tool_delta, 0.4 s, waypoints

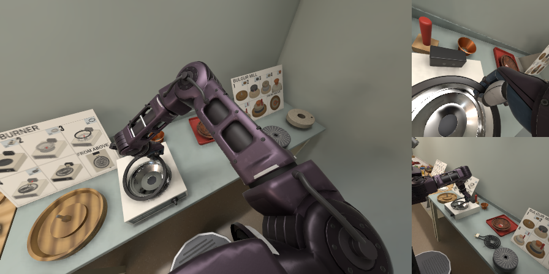R -221 504 318, -5 98 -17, 27 17 95, 0, tips 13 38 103, 19 44 105, 6 43 104, -9 36 47, -18 35 43. Base. Head -29 49. Camera 636, 0 75 66, 100 0 0

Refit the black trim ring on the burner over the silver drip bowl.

R500516525494500500500t501509496i499495498m500497498r500500500l500500500 B500500500 E500500
